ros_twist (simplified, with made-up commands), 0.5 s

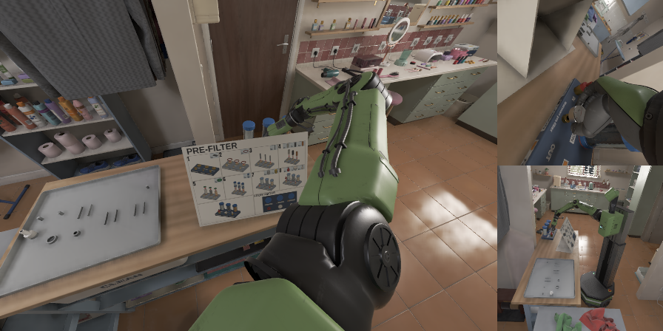R 417 -597 83, 21 -15 -97, 58 81 0, 32, tips 14 22 124, 23 70 125, 6 70 125, -11 43 56. Base. Head -49 48. Camera 102 -60 613, 44 -50 -75, -75 -66 0

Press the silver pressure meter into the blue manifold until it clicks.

twist: {linear: {x: 0.000, y: 0.001, z: -0.011}, angular: {x: 0.03, y: -0.01, z: -0.14}}
gripper: {position: 0.018}
thumb: {thumb_x: 0.000, thumb_y: 0.000, thumb_z: 0.000}
index: {index_x: 0.000, index_y: 0.000, index_z: 0.000}
middle: {middle_x: 0.000, middle_y: 0.000, middle_z: 0.000}
ring: {ring_x: 0.000, ring_y: 0.000, ring_z: 0.000}
cmd_vel: {linear: {x: 0.000, y: 0.000}, angular: {z: 0.000}}
head: {pan: 0.00, tilt: 0.00}
